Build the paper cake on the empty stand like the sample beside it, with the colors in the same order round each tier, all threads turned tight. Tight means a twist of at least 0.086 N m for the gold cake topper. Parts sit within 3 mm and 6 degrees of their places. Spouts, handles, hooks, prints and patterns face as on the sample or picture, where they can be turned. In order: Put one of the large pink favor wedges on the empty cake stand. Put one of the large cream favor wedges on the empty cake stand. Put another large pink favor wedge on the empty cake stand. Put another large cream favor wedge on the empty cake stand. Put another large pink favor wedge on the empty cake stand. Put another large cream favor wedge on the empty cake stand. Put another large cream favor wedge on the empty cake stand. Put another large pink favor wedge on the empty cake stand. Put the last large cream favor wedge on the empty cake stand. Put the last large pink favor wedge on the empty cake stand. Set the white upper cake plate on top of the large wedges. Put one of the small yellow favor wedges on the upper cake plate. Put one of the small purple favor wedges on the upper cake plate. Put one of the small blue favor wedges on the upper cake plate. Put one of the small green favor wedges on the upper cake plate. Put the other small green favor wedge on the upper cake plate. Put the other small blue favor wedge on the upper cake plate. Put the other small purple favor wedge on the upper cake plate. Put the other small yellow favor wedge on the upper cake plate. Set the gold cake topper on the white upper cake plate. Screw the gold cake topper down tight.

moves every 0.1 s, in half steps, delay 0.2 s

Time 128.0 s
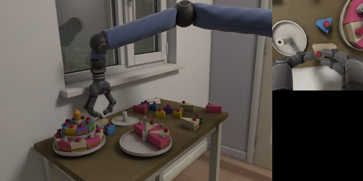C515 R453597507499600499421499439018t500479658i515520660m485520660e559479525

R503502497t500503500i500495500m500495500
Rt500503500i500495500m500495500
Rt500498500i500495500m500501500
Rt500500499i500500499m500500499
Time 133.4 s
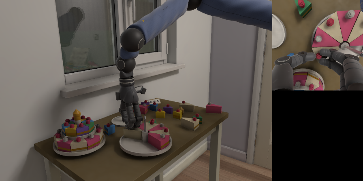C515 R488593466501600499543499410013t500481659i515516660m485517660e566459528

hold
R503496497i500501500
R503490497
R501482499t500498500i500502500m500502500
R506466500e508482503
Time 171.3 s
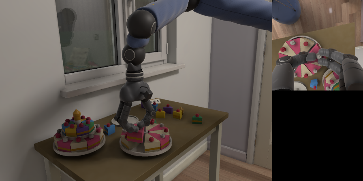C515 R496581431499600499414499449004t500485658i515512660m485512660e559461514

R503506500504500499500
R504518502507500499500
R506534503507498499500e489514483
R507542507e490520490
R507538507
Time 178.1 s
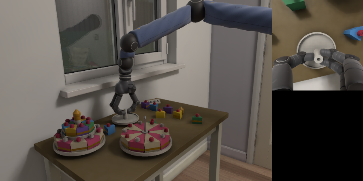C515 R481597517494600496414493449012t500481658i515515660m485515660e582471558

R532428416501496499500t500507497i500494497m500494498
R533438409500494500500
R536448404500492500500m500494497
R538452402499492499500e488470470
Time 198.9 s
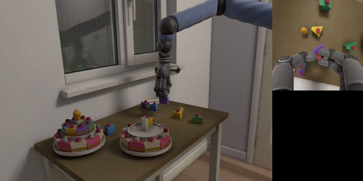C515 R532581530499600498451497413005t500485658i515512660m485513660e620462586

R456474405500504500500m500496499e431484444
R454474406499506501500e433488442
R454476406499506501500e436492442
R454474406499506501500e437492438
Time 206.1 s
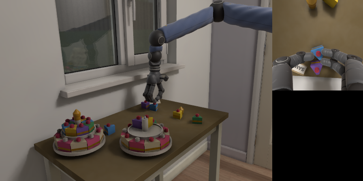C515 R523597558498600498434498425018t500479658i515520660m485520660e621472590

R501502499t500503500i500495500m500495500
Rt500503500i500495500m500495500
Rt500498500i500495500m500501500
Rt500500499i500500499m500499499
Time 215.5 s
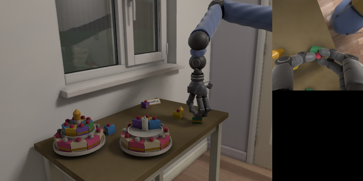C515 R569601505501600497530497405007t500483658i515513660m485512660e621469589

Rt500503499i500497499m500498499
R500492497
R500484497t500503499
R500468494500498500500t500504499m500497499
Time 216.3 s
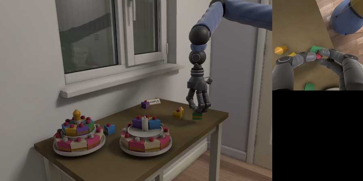C515 R569593504501600497532497405005t500485658i515513660m485511660e623466589

R462454456500466500500m500496498e463462463
R459464453500462500500
R457470450500460500500i500495498
R455476449500460500500
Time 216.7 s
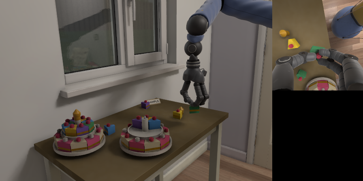C515 R561583496502600498552497415004t500485658i515513660m485511660e617458582

R457478447500462500500t500505498
R455480446500462500500e452482454
R454480447499462501500e455478449
R455480449499460501500
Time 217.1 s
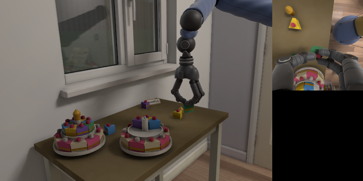C515 R550578484503600498577497436004t500485658i515512660m485511660e603451569

R455478449500460503500
R457480447501462501500
R455480446500462500500
R453480446500462500500
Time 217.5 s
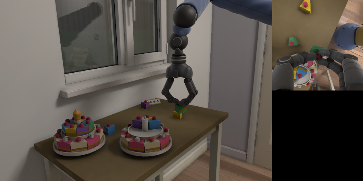C515 R541574475503600499590497458004t500485658i515512660m485511660e596447561

R454480447499462501500e465482445
R455480449500462503500
R457480447500462503500
R455484446500460500500
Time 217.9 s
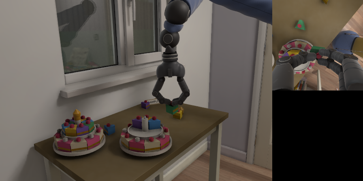C515 R530570463503600500599497488004t500485658i515512660m485511660e585442546

R454488447500460500500
R455498449500464500500
R462510453499466501500e468502448
R473518465499472501500
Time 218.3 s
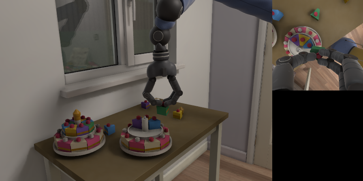C515 R520568452503600501598497517004t500485658i515512660m485511660e578440533

R485518481500480503500
R496514493500488503500
R503506497
hold
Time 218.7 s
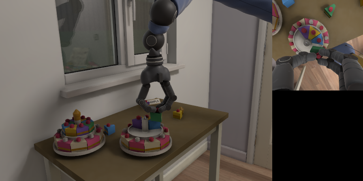C515 R515572448503600501595497532004t500485658i515512660m485511660e574441527

hold
R500498497
hold
Rm500498499
hold
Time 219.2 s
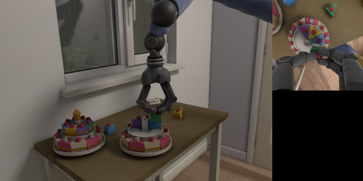C515 R515573448502600501594498533004t500485658i515512660m485511660e574441527

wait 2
R500506497499506501500
R499516499500510503500
R496528501500510503500
R494536503498506504500
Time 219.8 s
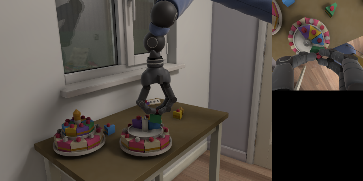C515 R515574448501600500596499529004t500485658i515512660m485511660e573443528

R494534503
R499524501500502500500t500503498i500496498
R499514499t500501499i500499499m500499500
R500508497t500499500i500501500m500501500
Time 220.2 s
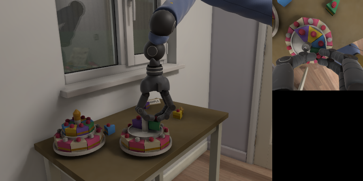C515 R514581449500600499596500527004t500485658i515512660m485511660e572447529

R503504497t500498500i500502500m500502500
Rt500497500i500503500m500504500
Rt500496500i500504500m500505500
Rt500495500i500505500m500507500
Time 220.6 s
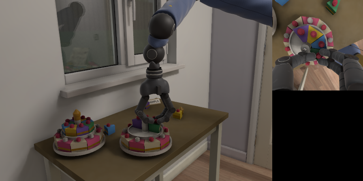C515 R514583449500600500596500526008t500483659i515515660m485513660e571449529

Ri500503500m500504500
Rt500497500
hold
R501492499
R501482499
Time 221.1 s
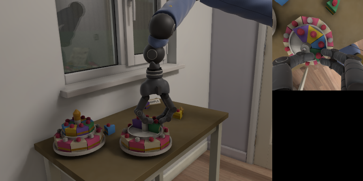C515 R514583449500600500596500526017t500479658i515519660m485518660e571449529

R500472503t500498501i500501500m500502500
R500462508t500499501e514480506
R502464523t500501500m500501500e521478516
R503476544500504500500
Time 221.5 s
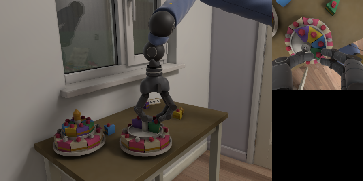C515 R514580449500600500597500526019t500477658i515519660m485519660e572447529

R499494566500506500500
R498510583501510499500
R499524593501514499500e526518555
R501530595501516499500
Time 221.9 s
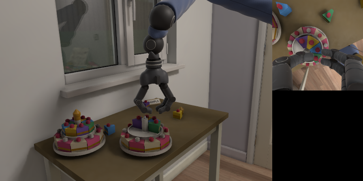C515 R514576458500600499597500524019t500478659i515520660m485520660e577444536

R501534592501516499500
R499540588501516499500
R498544578501516499500
R501544559501514499500
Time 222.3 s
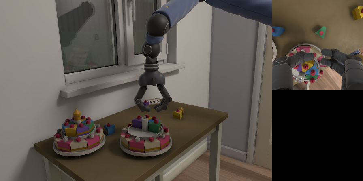C515 R514583481501600500599499512019t500478659i515520660m485520660e584451551

R501538537501510499500e502546528
R502526517e498548524
R501516504500502500500e497536514
R500504500501502501500e496518504
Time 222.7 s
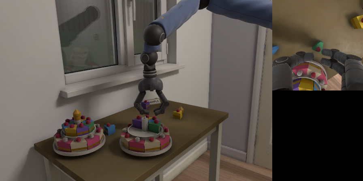C515 R514592492503600500600497503019t500478659i515520660m485520660e586457556

R500500497
hold
hold
hold
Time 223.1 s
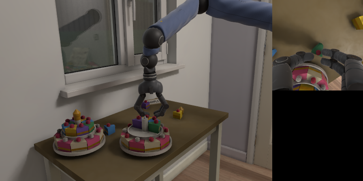C515 R514594493502600500600498502019t500478659i515520660m485520660e586461558

R503504497
R503512497
R501522499
R500524497t500505500i500495500m500496500
R502520496m500495500
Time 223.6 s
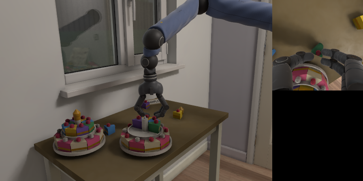C515 R514596493502600500600498502019t500478659i515520660m485520660e585463558

R501510499t500505500i500494500m500495500
R501502499t500504500i500494500m500495500
Ri500494500m500495500
Rt500498500i500500499m500495500
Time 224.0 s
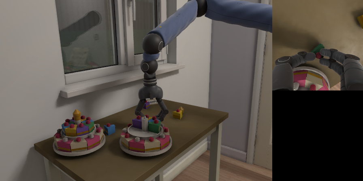C515 R514601493503600500600497502010t500483659i515515661m485516660e584465558

Rt500500499i500499498m500499499
Rt500503498i500497498m500499498
hold
R501496499
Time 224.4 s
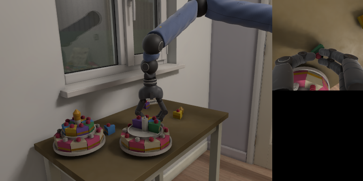C515 R514601493502600500600498502007t500483659i515513660m485512661e584465558

R501488499m500498499
R501476499
R502460496500502500500t500503499i500497499
R500450494500506500500
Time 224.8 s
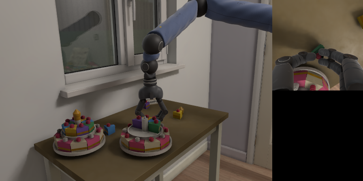C515 R514600493502600500600498502006t500484658i515512660m485513660e584465558

R498446491500514500500e506476495
R496444490501524499500e505476493
R495444486501532499500e502482493
R492448483500538500500e500488494
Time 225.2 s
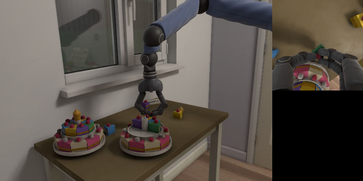C515 R513589492502600500600498494005t500484658i515512660m485513660e586459558

R488450478500538500500t500504498e498488491
R487452474500538500500i500496498m500497499e492490486
R486456467500540500500e488494481
R483462464500540500500
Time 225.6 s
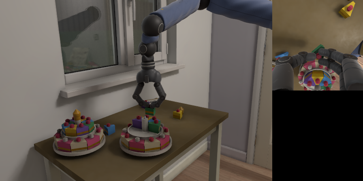C515 R511580490502600499596498471005t500485658i515512660m485513660e587456557

R480468461500538500500t500505498m500496499
R478472458500538500500e476498468
R476478454500538500500e476480457
R476482451500538500500e476476454
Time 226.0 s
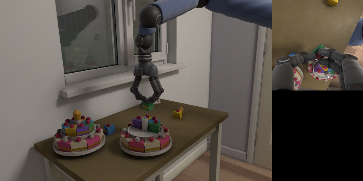C515 R507571482502600499581498442004t500485658i515511660m485512660e583454550

R476484451500538500500e473494459
R476490454500538500500e472510466
R475492455500540500500e472514466
R475494452499540501500
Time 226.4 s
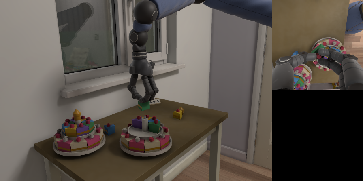C515 R502568473502600498564497424004t500485658i515511660m485512660e579450543

R475498449499538501500e473510462
R476500451501538501500e475492449
R476506454501536501500e475496452
R480514458500532500500
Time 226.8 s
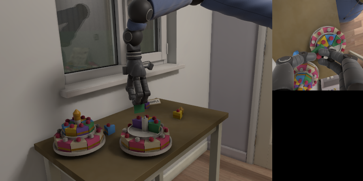C515 R495568462501600497536497407004t500485658i515511660m485512660e572451532

R486520473499524501500
R493518487499516501500
R500510494t500503498i500496499m500497498
Ri500497499
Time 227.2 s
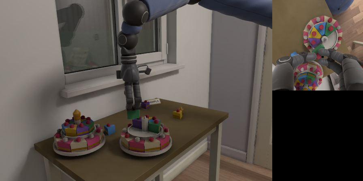C515 R491572455501600497516497401004t500485658i515511660m485512660e568454528

R503498497501500501500
Rm500498499
hold
hold
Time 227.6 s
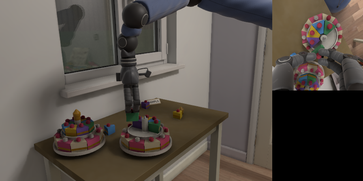C515 R491573455500600497514497401004t500485658i515511660m485512660e568454528

hold
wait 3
R504506499501500499500
R504516499502498496500
R507528499503498494500
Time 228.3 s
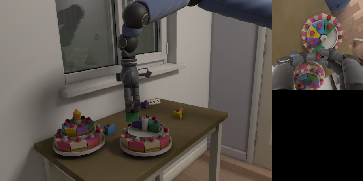C515 R491573455500600498514498401004t500485658i515511660m485512660e568455528

R510536499503498497500
R510534499
R507524499t500502499i500498499m500498499
R504514499t500501500i500499500m500499500
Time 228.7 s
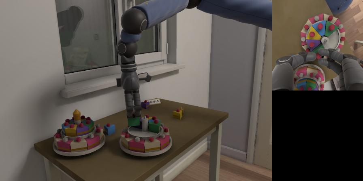C515 R492579455503600499515499401004t500485658i515511660m485512660e566458526

R503508497t500499500i500501500m500501500
Rt500498500i500502500m500502500
R501500499t500497500i500504500m500504500
R501498499t500496500i500505500m500505500
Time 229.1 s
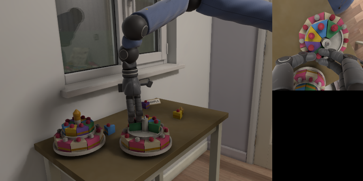C515 R493583455503600499515499401006t500484659i515512661m485513660e565460527

Ri500506500m500505500
Rt500499500m500503500
Ri500502500
hold
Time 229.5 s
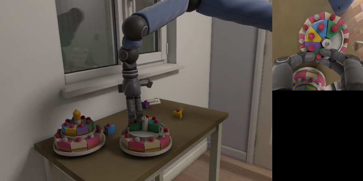C515 R493583456503600499515499401015t500480659i515517661m485517660e565461527

R501492499i500500499e500496497
R501484499e500490494
R499472499t500498500i500501500m500501500
R496464504i500501500
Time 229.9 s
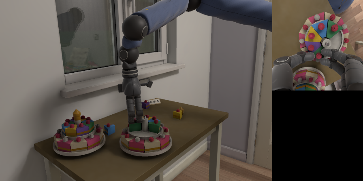C515 R493583456503600499515499401016t500480659i515519660m485519660e565460527

R485464514500494500500
R472478529500484500500
R456496541500476500500
R446514553500468500500
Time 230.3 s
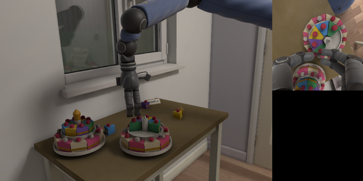C515 R490576459503600499521499402019t500478659i515520660m485520660e567456527

R440526559499462501500e489512485
R438534560499462501500
R440534559500462503500
R443538556500462503500
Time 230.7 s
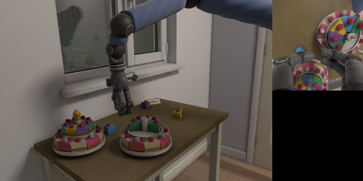C515 R477581472503600499545497411019t500478659i515520660m485520660e565458524

R447540552500462503500e479548489
R456540544500462503500e479552492
R466534531500466503500e483542491
R482524516500474503500e489530494
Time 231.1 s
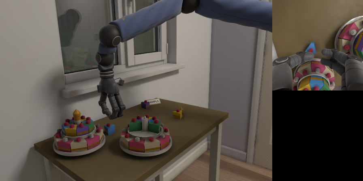C515 R467589482503600498565497424019t500478659i515520660m485520660e562463522

R494514505500484503500e492528500
R500506500e494524503
Re494524503
hold
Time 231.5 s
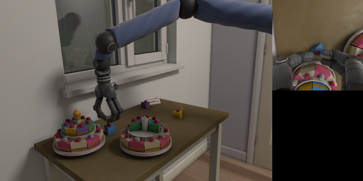C515 R463594486502600498577497436019t500478659i515520660m485520660e560469521

hold
hold
R500504497
R500512497
R502522496
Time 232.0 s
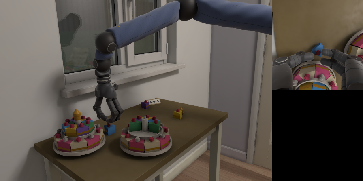C515 R463594486502600498577497436019t500478659i515520660m485520660e560471523

R503526497t500505500i500496500m500495500
R501520499t500506500i500495500
R501508499i500495500m500495500
Rt500504500i500495500m500495500
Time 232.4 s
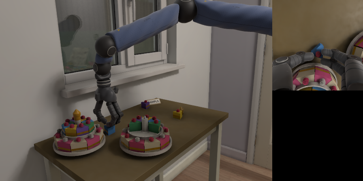C515 R463600486502600498577497436015t500481659i515518660m485517660e559474522

R502498496t500503500i500495500m500495500
Rt500498500i500495500m500499500
R501500499t500500499i500499499m500499499
R501500499t500503498i500499498m500498498
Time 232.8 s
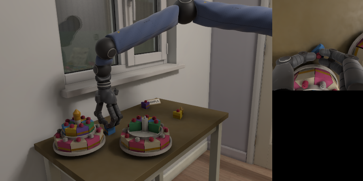C515 R463600486502600498577497436006t500484659i515513661m485513661e559475522

Rt500505497i500499498m500497498
R501496499t500503499i500499499m500498499
R501488499t500503499i500498499m500497499
R503478497
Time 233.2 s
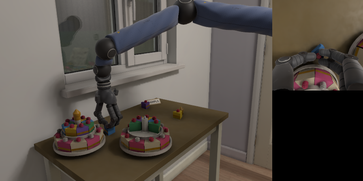C515 R463601486502600498577497436005t500485658i515513660m485512660e559475522

R506458492i500497499
R512442486
R522428471500498500500
R534424457
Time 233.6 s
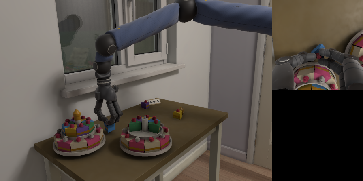C515 R463595485502600498577498436005t500485658i515513660m485512660e559472523

R543426444t500504498i500497499m500497498e513452493
R551436434i500496499m500496498
R554444426
R555448424501498499500i500496498
